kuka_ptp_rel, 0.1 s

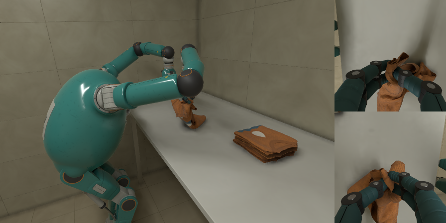R joints 113 76 -56 113 109 -105 -113, 447 -210 199, 0 0 -100, -100 0 0, 0, tips 0 -9 147, 12 4 148, -12 7 147. L joints 143 51 -91 102 -62 84 80, 448 31 187, -1 1 -100, 100 5 -1, 0, tips 0 10 145, 12 -4 147, -12 -4 147. Torso joints 375. Base. Camera -21 -1042 490, 36 87 -34, 91 -40 -5

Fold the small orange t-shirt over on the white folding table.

R: PTP_REL {A1 0.63, A2 -0.07, A3 -0.63, A4 -0.07, A5 0.23, A6 0.20, A7 0.10}
L: PTP_REL {A1 0.02, A2 0.96, A3 0.29, A4 0.42, A5 0.10, A6 0.43, A7 -1.21}
